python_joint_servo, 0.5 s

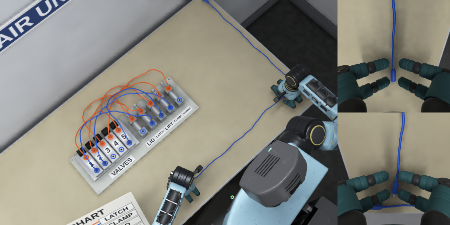R joints -51 33 39 118 51 -85 -2, 206 -482 15, 1 2 -100, 99 -17 0, 13, tips 19 -15 109, 19 15 109, -19 14 109, -19 -14 109. L joints 34 34 -74 118 42 -93 66, 303 71 16, -1 -2 -100, -98 18 0, 13, tips 19 15 109, 19 -14 109, -19 -14 109, -19 15 109. Torso joints 808. Base. Camera 124 274 1703, 24 -23 -94, -78 -62 -4
right.servo_j([-0.889, 0.578, 0.686, 2.066, 0.885, -1.483, -0.039])
right.gripper.move(0.013)
right.move_thumb(0.019, -0.015, 0.109)
right.move_index(0.019, 0.015, 0.109)
right.move_middle(-0.019, 0.014, 0.109)
right.move_ring(-0.019, -0.014, 0.109)
left.servo_j([0.590, 0.597, -1.299, 2.063, 0.735, -1.615, 1.148])
left.gripper.move(0.013)
left.move_thumb(0.019, 0.015, 0.109)
left.move_index(0.019, -0.014, 0.109)
left.move_middle(-0.019, -0.014, 0.109)
left.move_ring(-0.019, 0.015, 0.109)
torso.move(0.808)
base.move(0.000, 0.000, 0.000)

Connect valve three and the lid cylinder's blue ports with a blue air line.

right.servo_j([-0.842, 0.566, 0.659, 2.036, 0.857, -1.490, 0.066])
right.move_thumb(0.019, -0.014, 0.109)
right.move_middle(-0.019, 0.015, 0.109)
left.servo_j([0.580, 0.597, -1.304, 2.040, 0.723, -1.593, 1.144])
left.move_thumb(0.019, 0.016, 0.110)
